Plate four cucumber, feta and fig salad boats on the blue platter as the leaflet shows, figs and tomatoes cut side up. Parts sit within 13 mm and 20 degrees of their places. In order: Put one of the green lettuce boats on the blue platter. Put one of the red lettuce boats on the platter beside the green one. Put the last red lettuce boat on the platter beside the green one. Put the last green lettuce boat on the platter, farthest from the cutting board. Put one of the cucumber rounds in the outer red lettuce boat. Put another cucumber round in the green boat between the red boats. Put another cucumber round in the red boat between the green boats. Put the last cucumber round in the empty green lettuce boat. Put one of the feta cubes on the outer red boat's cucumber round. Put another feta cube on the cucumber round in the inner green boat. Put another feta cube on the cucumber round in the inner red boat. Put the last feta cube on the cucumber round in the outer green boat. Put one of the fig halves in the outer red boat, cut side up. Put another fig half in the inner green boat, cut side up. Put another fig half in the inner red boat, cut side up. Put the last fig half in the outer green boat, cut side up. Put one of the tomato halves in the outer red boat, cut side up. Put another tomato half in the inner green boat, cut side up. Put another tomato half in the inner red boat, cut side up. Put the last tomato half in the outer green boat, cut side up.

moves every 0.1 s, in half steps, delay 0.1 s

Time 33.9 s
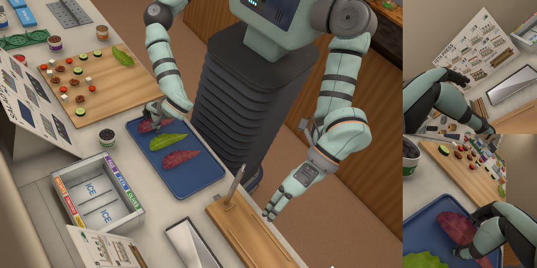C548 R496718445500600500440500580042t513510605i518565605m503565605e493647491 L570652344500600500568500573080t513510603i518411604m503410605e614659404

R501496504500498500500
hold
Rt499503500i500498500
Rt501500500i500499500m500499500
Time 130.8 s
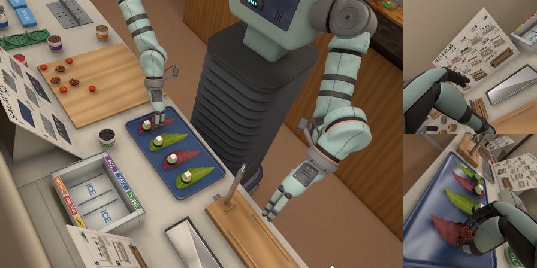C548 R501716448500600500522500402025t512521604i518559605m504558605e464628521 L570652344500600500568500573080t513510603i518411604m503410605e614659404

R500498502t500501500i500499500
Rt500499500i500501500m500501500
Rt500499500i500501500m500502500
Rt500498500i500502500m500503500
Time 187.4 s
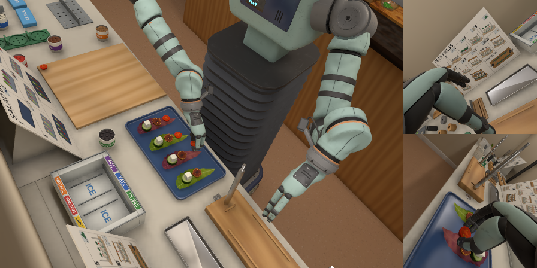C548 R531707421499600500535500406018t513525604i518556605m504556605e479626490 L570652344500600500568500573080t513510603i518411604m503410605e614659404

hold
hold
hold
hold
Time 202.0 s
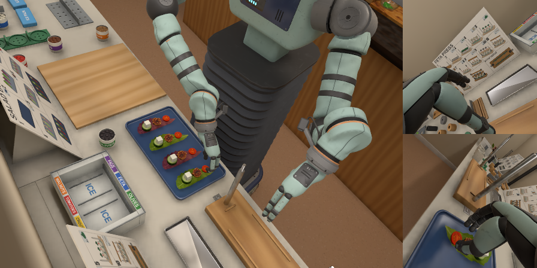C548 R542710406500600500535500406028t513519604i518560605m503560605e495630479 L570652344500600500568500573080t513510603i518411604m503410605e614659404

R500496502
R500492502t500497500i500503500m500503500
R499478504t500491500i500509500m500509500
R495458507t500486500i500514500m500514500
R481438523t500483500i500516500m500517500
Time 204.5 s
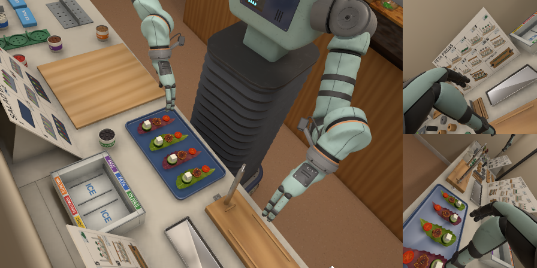C548 R504680440500600500535500406081t512490603i518589604m503589605e461599515 L570652344500600500568500573080t513510603i518411604m503410605e614659404

hold
hold
hold
hold
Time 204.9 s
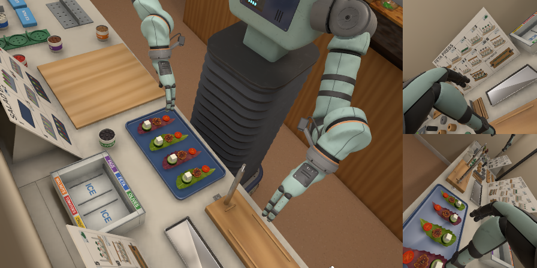C548 R504680440500600500535500406081t512490603i518589604m503589605e461599515 L570652344500600500568500573080t513510603i518411604m503410605e614659404

done
